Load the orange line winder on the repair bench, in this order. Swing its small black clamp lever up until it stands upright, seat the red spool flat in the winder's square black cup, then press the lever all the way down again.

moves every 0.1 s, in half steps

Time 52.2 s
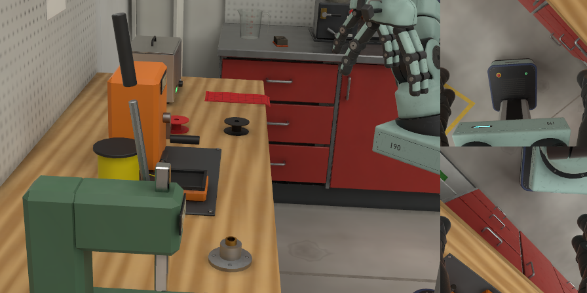C521 R603598691500600500568500427152t500408677i515590678m485590678e657524762 L589587587500600500432500574152t500592677i515409678m485409678e678516594

hold
R490504492500502502500t500504500i500497500m500497500 L510500496
R477510481498504504500t500507500i500493500m500493500 L522500491
R457520464496506508500t500510500i500490500m500490500 L543500482
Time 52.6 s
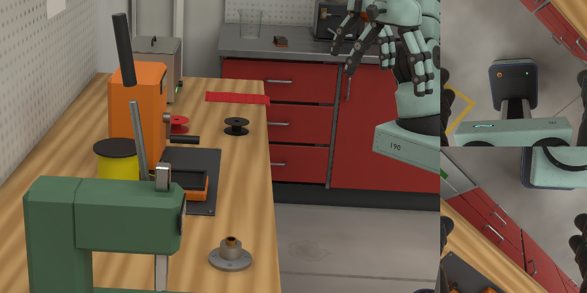C521 R599600689499600499566500425148t500414677i515585679m485585679e655523760 L592587586500600500432500574152t500592677i515409678m485409678e680516594

R438530448494508512500t500510500i500490500m500490500 L565500474
R426536437493510514500t500509500i500490500m500490500 L573498473
R420538435493512516500t500507499i500490499m500490499 L567498474
R418538435491512516500t500506499i500490499m500490499 L551500480
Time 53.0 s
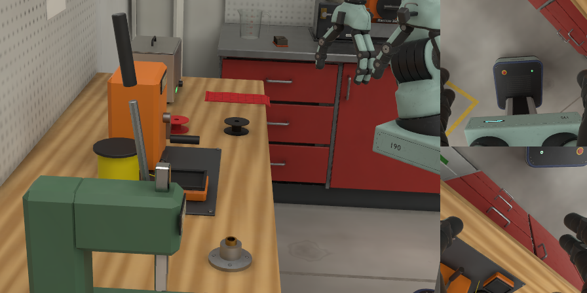C521 R583608676489599496560504420123t500425677i515571678m485571678e643515749 L606587581499600500432500574152t500592677i515409678m485409678e693511591

R418538435491512516500t500506500i500490500m500490500 L534500487
R418538435491512518500t500507500i500495500m500495500 L518500493
R420536435491510518500t500508500i500495500m500494500
R420536435491510518500t500508500i500496500
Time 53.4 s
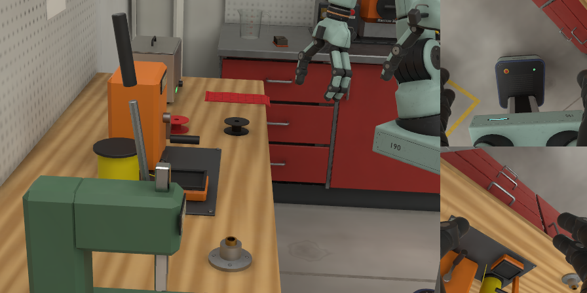C521 R566616662479597493553506415107t500434677i515563678m485563678e628510735 L610587579500600500432500574152t500592677i515409678m485409678e698510591

R420538435489512518500t500501500i500495500m500495500 L500500502
R418538433489512516500t500511501i500486500m500487500
R420538433491510516500t500499500i500499500m500499500
R418536433491510518500t500501500m500503500
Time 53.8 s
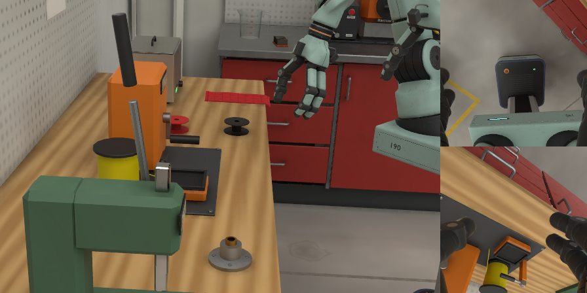C521 R548624648468594490545506411094t500439677i515556678m485556678e612510720 L610587579500600500432500574152t500592677i515409678m485409678e698510591

R418536433491512518500
R420538435491512516500i500503500
R420538433491512516500
R420538433491512518500
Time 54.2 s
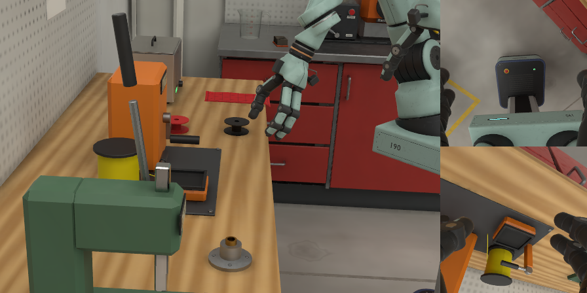C521 R531632634458590489536505407100t500438677i515560678m485560678e598515705 L610587579500600500432500574152t500592677i515409678m485409678e698510591

R420538433493510518500
R418536435493510518500
R418536435491512518500
R418538433491512518500
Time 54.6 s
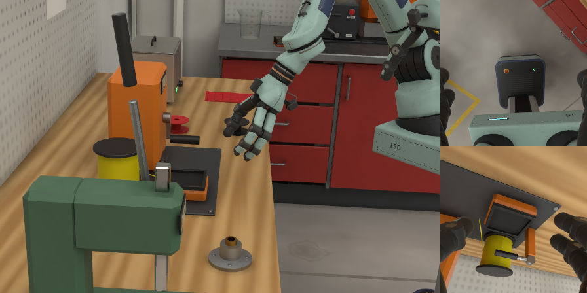C521 R514641620447584489527505404100t500438677i515560678m485560678e586522688 L610587579500600500432500574152t500592677i515409678m485409678e698510591

R418538433491512516500
R418536433491512516500
R418536433493510518500
R422536437493510518500
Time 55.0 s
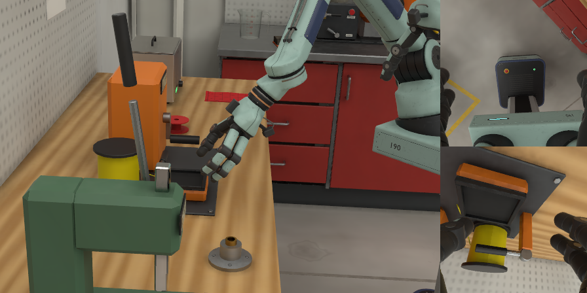C521 R497649606438578490519503402100t500438677i515560678m485560678e578534671 L610587579500600500432500574152t500592677i515409678m485409678e698510591

R430532443493510516500
R444524454494508512500
R461516469496504508500
R477506483498502506500
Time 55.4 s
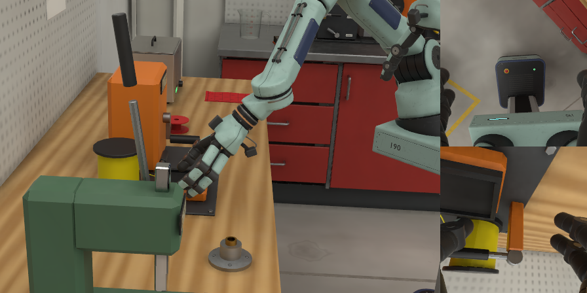C521 R486654598433573491514500401100t500438677i515560678m485560678e573545660 L610587579500600500432500574152t500592677i515409678m485409678e698510591

R490500494
hold
hold
R482500501
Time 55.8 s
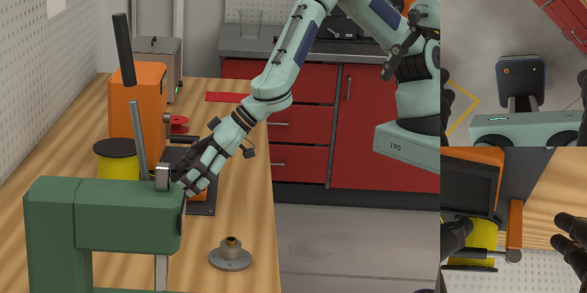C521 R485654597432572491514500401100t500438677i515560678m485560678e573546659 L610587579500600500432500574152t500592677i515409678m485409678e698510591

R464498503
R458486504
R464466503498500502500
R478444495
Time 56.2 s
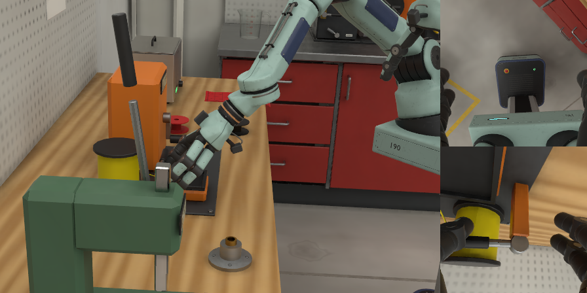C521 R478650598431572491513500401100t500438677i515560678m485560678e571548661 L610587579500600500432500574152t500592677i515409678m485409678e698510591

R488432488
R487430473
R485438463
R484448451
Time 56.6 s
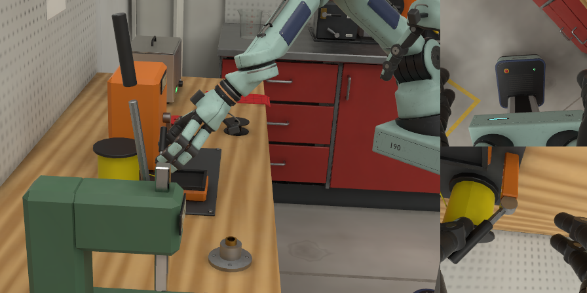C521 R475636592431572491513499401100t500437677i515560678m485560678e572546661 L610587579500600500432500574152t500592677i515409678m485409678e698510591

R484458445t500501499
R486472451
R489484464
R495494480
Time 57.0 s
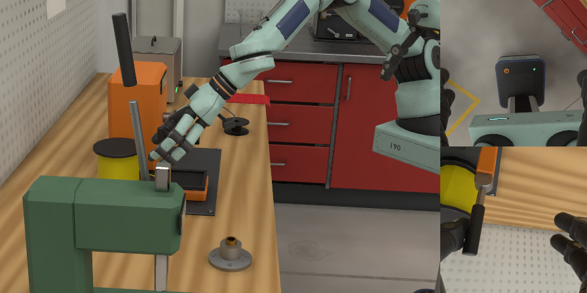C521 R472631583431572491513500401101t500437676i515560678m485560678e572550656 L610587579500600500432500574152t500592677i515409678m485409678e698510591

R498496492
Rt500503501
hold
R504500500500500500500t500504501
R520498507500500496500
